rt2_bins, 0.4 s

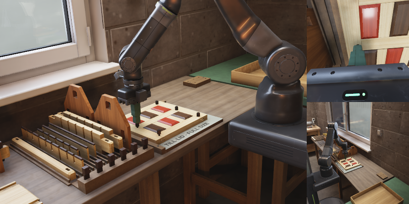R 450 266 863, 0 0 -100, -1 -100 0, 0. Base. Camera -434 1043 1359, 67 -66 -35, -71 -70 -6

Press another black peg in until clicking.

0 127 128 118 128 128 128 254 128 128 128
